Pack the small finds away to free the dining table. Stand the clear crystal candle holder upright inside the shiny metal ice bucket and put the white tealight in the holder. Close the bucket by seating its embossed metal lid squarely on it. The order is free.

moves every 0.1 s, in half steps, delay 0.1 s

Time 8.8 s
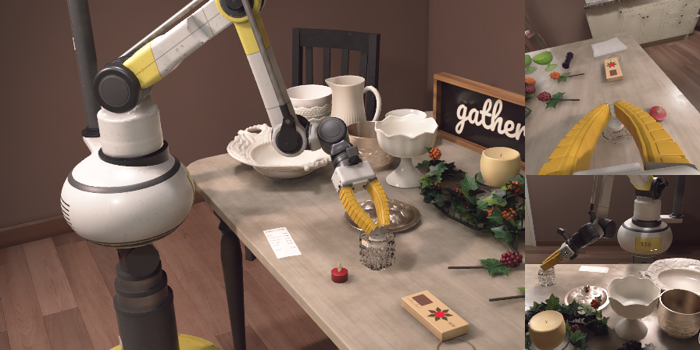C523 R553694626531559425408500462008e485572685

R500504500
hold
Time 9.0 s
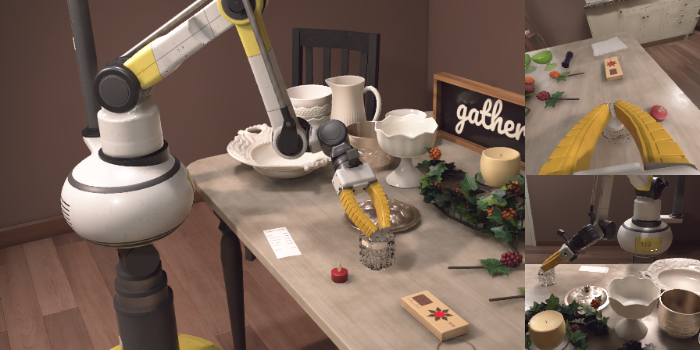C523 R553694626531559425408500462010e485573685

hold
hold
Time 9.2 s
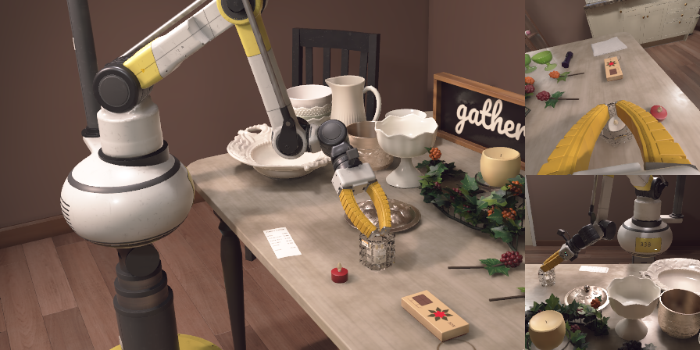C523 R553694626531559425408500462014e485573685

hold
hold
R499494502504498502500
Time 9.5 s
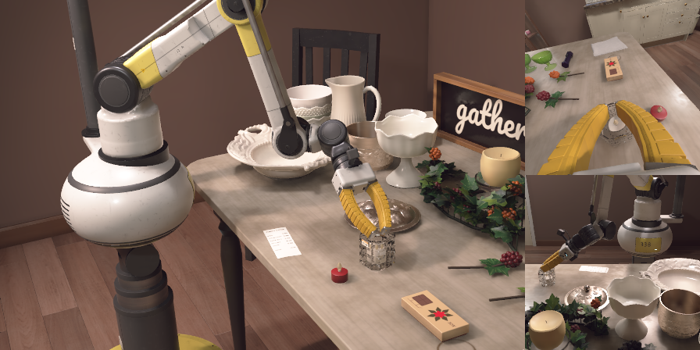C523 R553694626531559425408500462014e485573685

R498488504507498503540
R496484505514496508540
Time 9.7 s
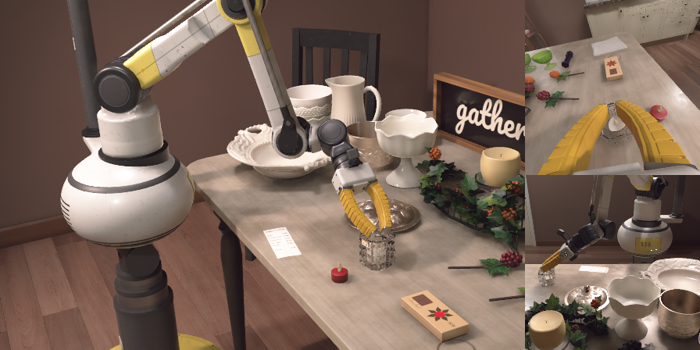C523 R553693626531561427408500461014e483570685

R495486507521494511540
R493490510527492514540
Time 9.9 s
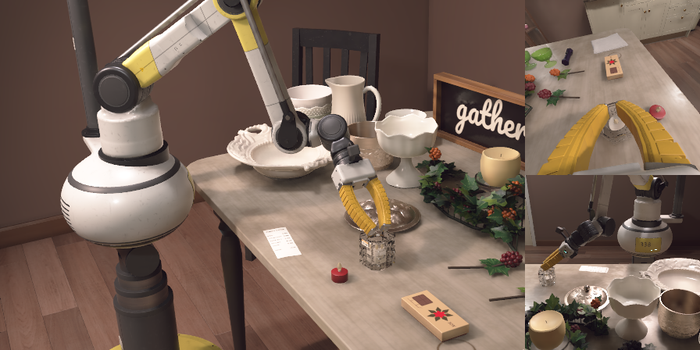C523 R552692627530566431409499460026e480566684

R492492514532490516540
R494494515534490517540
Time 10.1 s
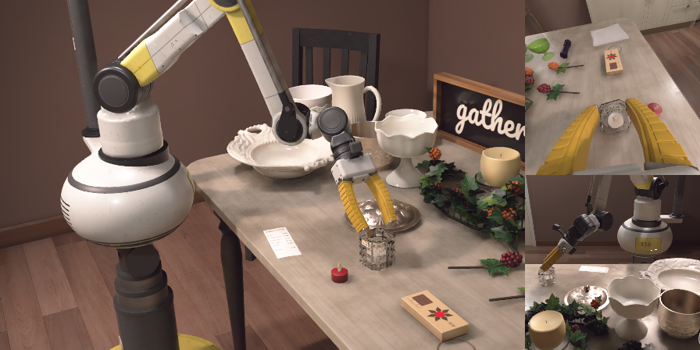C523 R551691628528574439410499457063e476562683

R493496512534490517500
R493496512532490516500
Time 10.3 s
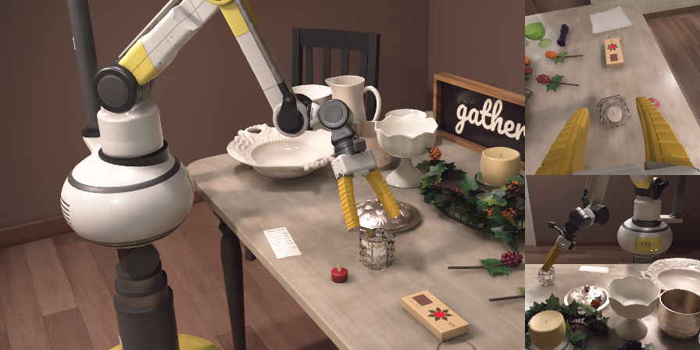C523 R551690629525583450411498454098e473559681

R493496510529492512500
R495498507518494508500
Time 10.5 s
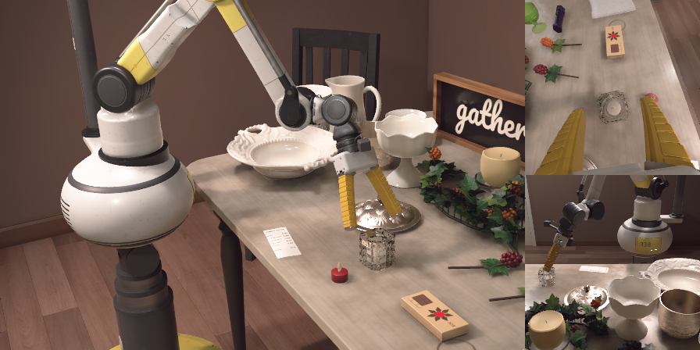C523 R550690631521589460413499450098e470557679

R498498506511496505500
R498500504506498502500
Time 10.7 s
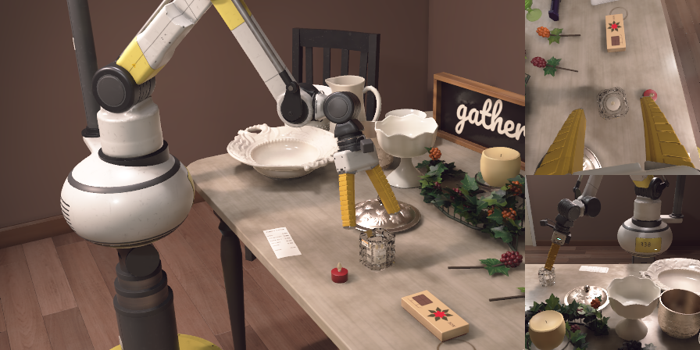C523 R549690631520592466414500449098e470557679

hold
hold
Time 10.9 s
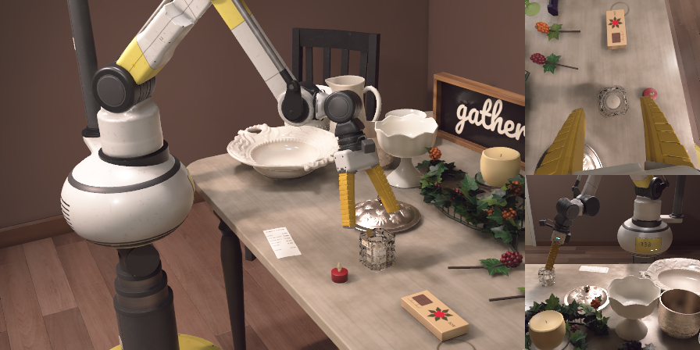C523 R549689632519593468414500448098e470557679

hold
R502508496500500500492
R503516493
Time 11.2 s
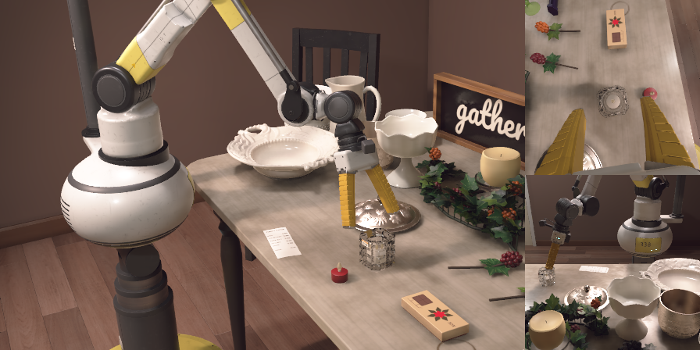C523 R549690632519593468414500448098e470557678

R507530490
R507540488
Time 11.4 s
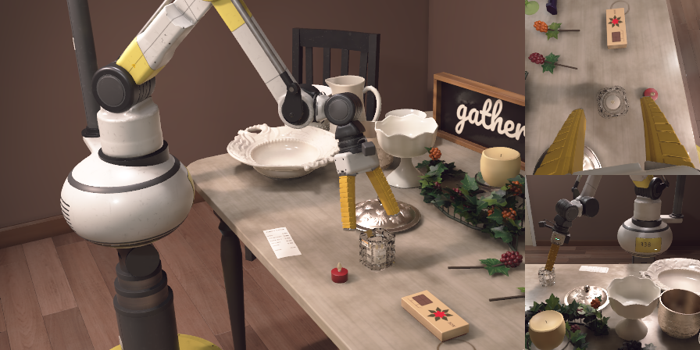C523 R550692631519593468414500448090e472559677

R509546484500502500500
R509544484
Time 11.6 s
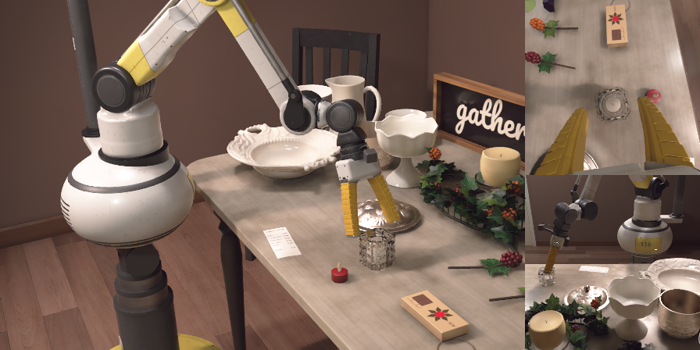C523 R551697629519593468414500448090e475563675

R507534490
R505522493
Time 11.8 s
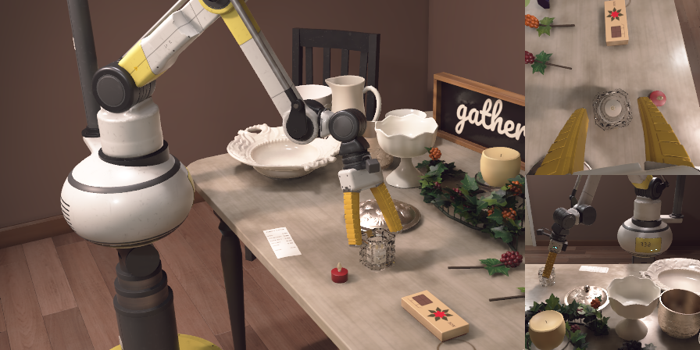C523 R552701628519593467414500449090e477566674

R502510496
hold
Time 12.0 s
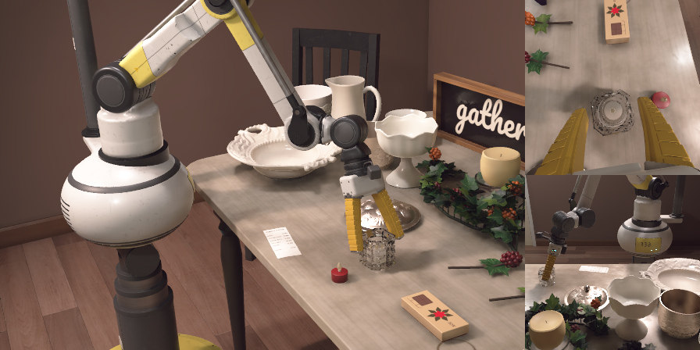C523 R552703627519593467414500449090e478568674

hold
R500500500500500500464
